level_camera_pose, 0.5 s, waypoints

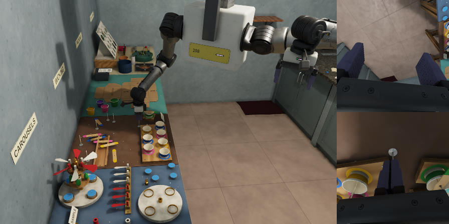R -162 934 1433, 0 100 0, -12 0 99, 1. L 432 373 824, 0 100 0, -88 0 47, 94. Base. Camera 1000, 1 53 85, 100 -3 0
R460733608500600500488500599001 L608593456500600500412500547094 B500500500

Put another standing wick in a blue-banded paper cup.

R465719607500600500488500599000
